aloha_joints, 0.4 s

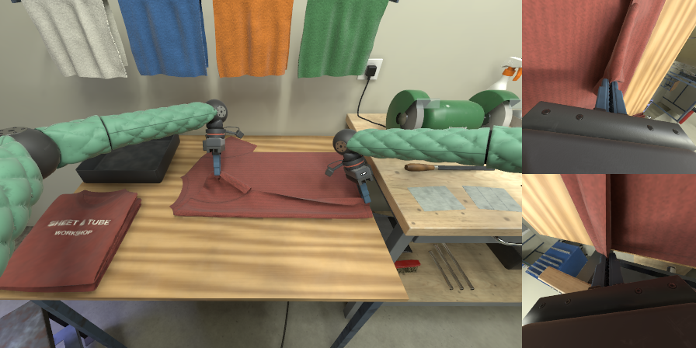R joints 87 47 -109 95 92 -105 -47, 706 -360 826, -47 -38 -79, 86 1 -52, 4. L joints 80 32 -92 80 106 -102 -41, 801 159 867, -52 -1 -85, -85 -1 52, 3. Torso joints 669. Base. Head 0 41. Camera 151 -1 1435, 75 0 -67, 0 -100 0
[1.400, 0.567, -1.608, 1.391, 1.852, -1.773, -0.716, 0.03, 1.513, 0.814, -1.902, 1.663, 1.607, -1.837, -0.824, 0.03, 0.669, 0.000, 0.000, 0.000, 0.002, 0.716]

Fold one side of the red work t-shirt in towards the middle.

[1.366, 0.513, -1.619, 1.270, 1.855, -1.796, -0.781, 0.00, 1.543, 0.787, -1.957, 1.631, 1.646, -1.826, -0.845, 0.00, 0.662, 0.000, 0.000, 0.000, 0.005, 0.717]
